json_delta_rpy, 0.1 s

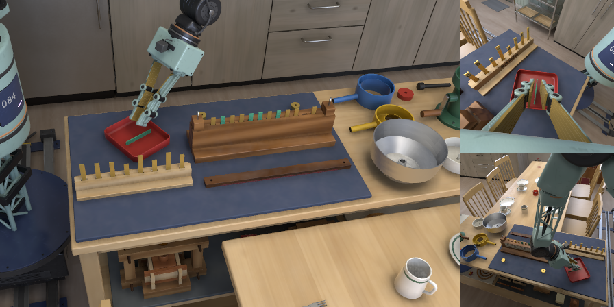R 540 15 96, -31 -54 -79, -87 50 0, 18. Base. Camera 1019 -1042 1081, -14 70 -69, 96 27 8

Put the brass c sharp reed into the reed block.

{"arm": {"position": {"x": 0.9, "y": -1.3, "z": 3.8}, "rotation": {"roll": 0.5, "pitch": -0.6, "yaw": -0.7}}}
